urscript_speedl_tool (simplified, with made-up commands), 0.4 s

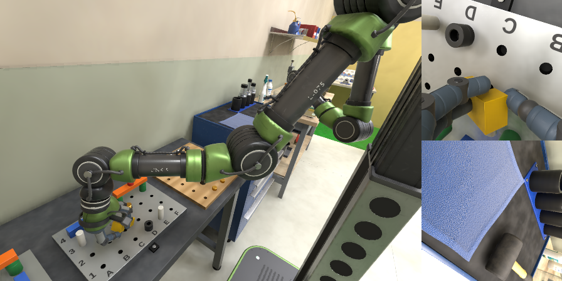R 384 345 1097, -33 67 67, -29 -74 60, 126, tips 0 -75 146, 12 74 147, -12 74 147. L -199 518 391, 19 90 38, -33 43 -84, 18, tips 0 19 146, 12 -10 145, -12 -24 147. Base. Camera 1439, 5 47 88, 99 -11 0

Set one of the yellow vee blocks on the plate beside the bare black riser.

right: speedl(in_tool([0.001, 0.000, -0.001, 0.00, 0.00, 0.00]), a=5)
right: rq_move(0)
right: set_thumb([0.000, 0.000, 0.000])
right: set_index([0.000, 0.000, 0.000])
right: set_middle([0.000, 0.000, 0.000])
left: speedl(in_tool([0.018, 0.027, 0.018, 0.50, -0.19, -0.17]), a=5)
left: rq_move(247)
left: set_thumb([0.000, 0.002, 0.003])
left: set_index([0.000, 0.000, 0.000])
left: set_middle([0.000, 0.000, 0.000])
set_base([0.000, 0.000, 0.000])
